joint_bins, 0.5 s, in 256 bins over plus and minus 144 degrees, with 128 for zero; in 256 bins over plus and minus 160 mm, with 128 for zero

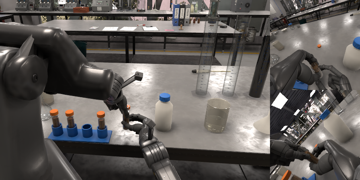R joints 54 -9 -67 76 -150 17 -81, 443 343 78, -25 97 -9, 97 25 0, 23, tips 15 27 124, 23 65 125, 6 64 125, -10 40 58, -21 40 53. L joints -19 129 23 129 72 -74 142, 439 351 114, 32 -12 -94, -34 -94 0, 22, tips 15 -27 124, 24 -63 125, 7 -64 125, -10 -43 56, -22 -42 51. Torso joints 254. Camera 8 -229 568, 57 69 -44, 77 -64 0

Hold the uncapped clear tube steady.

128 128 128 128 128 128 128 22 128 128 128 128 128 128 128 128 128 127 129 128 128 129 127 128 128 128 128 128 128 128 81 128 138 129 129 120 129 128 121 129 128 128 128 128 128 128 128
